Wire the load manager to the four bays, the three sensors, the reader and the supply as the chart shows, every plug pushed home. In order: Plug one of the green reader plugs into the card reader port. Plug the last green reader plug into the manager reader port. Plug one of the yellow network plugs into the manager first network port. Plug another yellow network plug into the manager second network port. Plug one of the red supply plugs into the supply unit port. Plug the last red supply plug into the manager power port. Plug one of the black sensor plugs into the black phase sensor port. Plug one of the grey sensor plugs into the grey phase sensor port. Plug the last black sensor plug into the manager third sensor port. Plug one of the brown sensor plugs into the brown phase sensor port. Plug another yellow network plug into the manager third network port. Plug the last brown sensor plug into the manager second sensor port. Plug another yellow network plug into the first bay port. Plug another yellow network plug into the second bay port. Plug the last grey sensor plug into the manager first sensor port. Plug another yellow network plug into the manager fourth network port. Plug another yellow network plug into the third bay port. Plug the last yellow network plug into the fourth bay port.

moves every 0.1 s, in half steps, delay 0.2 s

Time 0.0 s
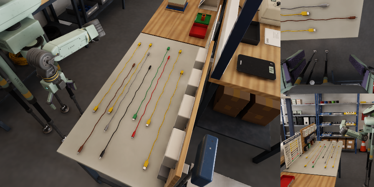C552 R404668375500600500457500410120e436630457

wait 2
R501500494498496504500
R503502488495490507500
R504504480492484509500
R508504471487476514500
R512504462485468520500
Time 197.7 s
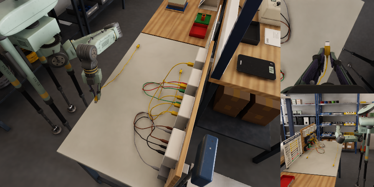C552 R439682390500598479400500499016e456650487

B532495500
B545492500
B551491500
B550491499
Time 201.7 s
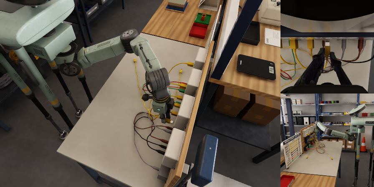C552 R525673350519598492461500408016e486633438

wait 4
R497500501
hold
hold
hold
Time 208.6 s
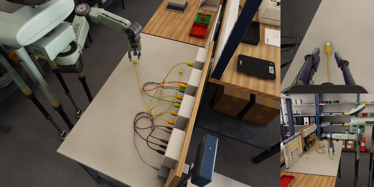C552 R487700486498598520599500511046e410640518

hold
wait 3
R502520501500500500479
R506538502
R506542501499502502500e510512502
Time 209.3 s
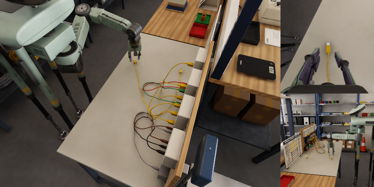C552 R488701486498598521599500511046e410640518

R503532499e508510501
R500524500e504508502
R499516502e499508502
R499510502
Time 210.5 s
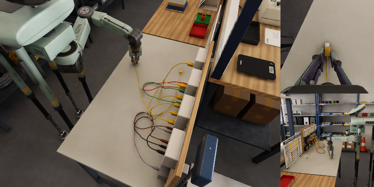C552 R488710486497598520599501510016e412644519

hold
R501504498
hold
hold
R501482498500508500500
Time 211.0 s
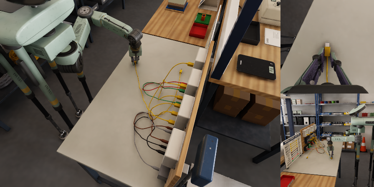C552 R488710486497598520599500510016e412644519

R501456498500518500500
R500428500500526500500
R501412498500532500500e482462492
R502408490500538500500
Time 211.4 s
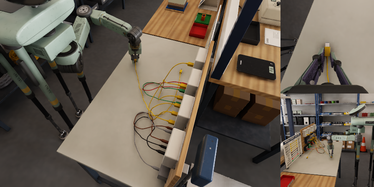C552 R488702486500598521600500499016e410641518

R506416476500538500500
R510426450500538500500
R513440423500536500500e541472485
R515450404501536503500e557466479
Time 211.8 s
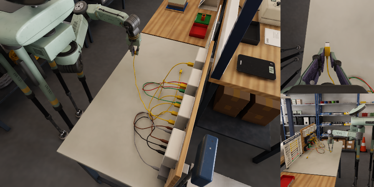C552 R489684480506598520596499471016e410634516

R516460396499536502500e565468475
R517466394498534499500e566472472
R516464390498534499500e580486471
R516466391500532500500e590498467
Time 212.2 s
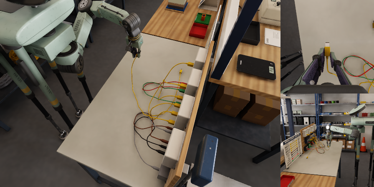C552 R493674459511598518585500447016e423627511

R518466392500532500500e593500461
R517466394497534501500e588496452
R516464391497534501500e586494445
R517464394498532499500
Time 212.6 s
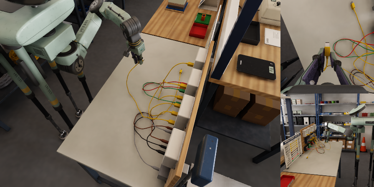C552 R496667435514598515569501428016e442626502

R517464394501534498500
R516464391500534500500e573488425
R515466393498532499500
R517466394498534499500
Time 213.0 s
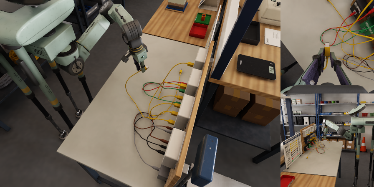C552 R500659412517598511550501413016e459623487

R517466394498534499500
R516464391498534499500
R516464391499532497500e535480408
R516466396499532497500e527480411
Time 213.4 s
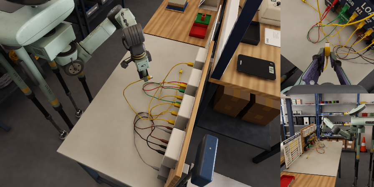C552 R503651389519598506526501404016e471620468

R517466394499534497500e524484408
R518466392498534499500e522488403
R520468396498534499500e515492402
R531476407499536497500
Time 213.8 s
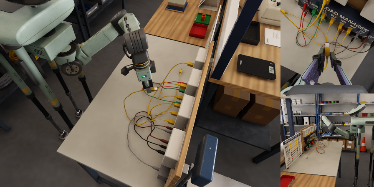C552 R507643366520598501502501400016e476616447

R541490420499536497500
R547504442498534499500
R548510459498530499500
R541512476499522497500
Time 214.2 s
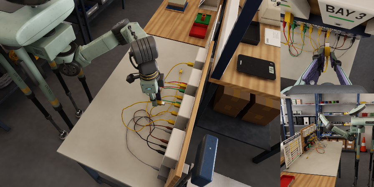C552 R514640348519598496476500403016e479618430

R529510488499516497500
R520508493499510497500
R512506497498506499500
R507502499
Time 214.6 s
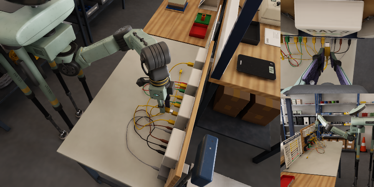C552 R520643344519598493463500407016e480621426

R506500501500502500500
hold
hold
hold
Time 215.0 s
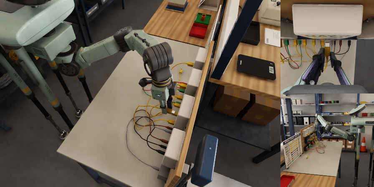C552 R522643344519598492461500408016e481621425

R500500500
Re497494503
hold
hold
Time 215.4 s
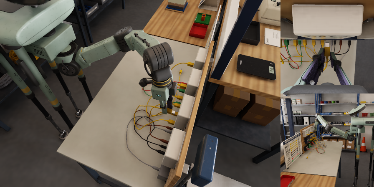C552 R522643344519598492461500408016e480621425

hold
R506502496
R511500494
R514500493
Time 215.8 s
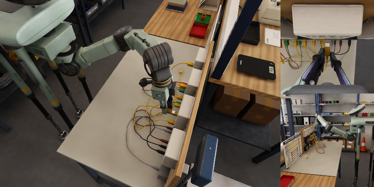C552 R522643344519598492461500408016e480621425

R513500495
R513500495499500497500
R513500495
R516502494499498497500
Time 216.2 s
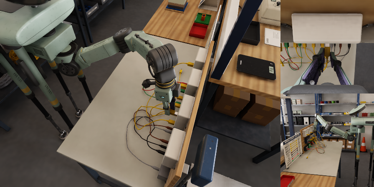C552 R525643343519598492461500408016e480621423

R517502492
R518502493498500495500
R518502493
R508500497499500497500
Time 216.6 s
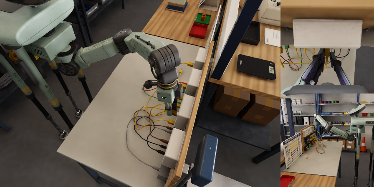C552 R527643342520598492462500407016e480622421

R500500500500500500500
hold
R499500502
hold
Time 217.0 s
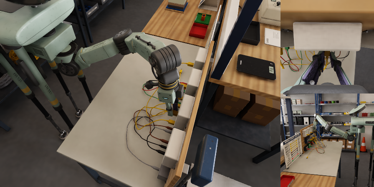C552 R527643342520598492462500408016e480622421

hold
R500500500500500500512
hold
hold
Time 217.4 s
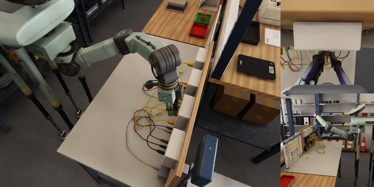C552 R527643342520598492462500408016e480622421

hold
hold
hold
R492492503500496500500
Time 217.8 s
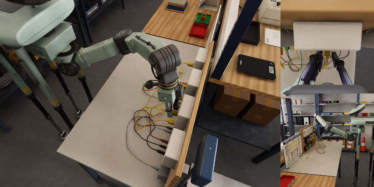C552 R527643342520598492462500408028e480622421

R480478511500488500500
R473466523500480500500e488474517
R471460533500472500500e485470524
R484466548500470500500e487474531
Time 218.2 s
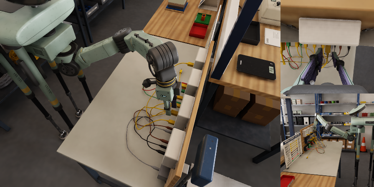C552 R524639344521598493470500405028e479619423

R499476565499468502500e491482542
R517486577499470502518e494490550
R529494586501470503500e494494554
R536500589502472501500
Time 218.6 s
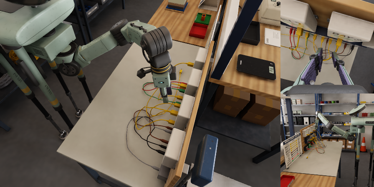C552 R523633357522598498492499400028e477615432

R539502588502474501500
R541502592500472500500
R539502593500470500500e492498549
R540502595502470501500e487496547
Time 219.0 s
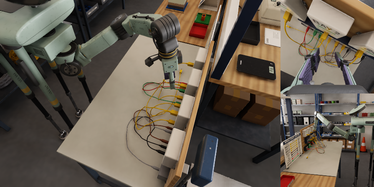C552 R531633377521598502513499401046e476615444

R540500595502470501500e490500539
R541502593500470500500e491504535
R541502598500470500500e491502535
R542502600500470500500e494502530
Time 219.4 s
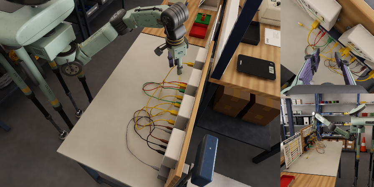C552 R540634397520598507535500406046e474615453

R543502599502470501500e494504524
R543514599502468501500e497508523
R541530593501470498500e499516528
R538552586501474498500e502526536
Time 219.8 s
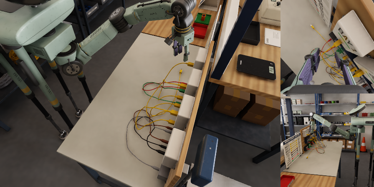C552 R549635418517598511555500417046e473616459

R533570577501476498500e504534543
R528582566500480500500e504538543
R525592563502480501500e502542542
R525592558500482500500e501542538
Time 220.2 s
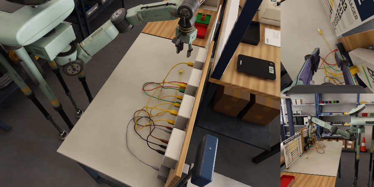C552 R556649435515598514570500428046e473623467

R526590557501482498500e503544534
R525590558501482498500e503544529
R523592558500482500500e504544526
R523596558500478500500e507548520
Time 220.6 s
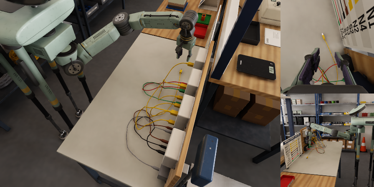C552 R561669448513598516579500438046e474633474

R521596548500474500500e507548514
R515592537500470500500e510544507
R510576524501470498500
R504556510501476498500
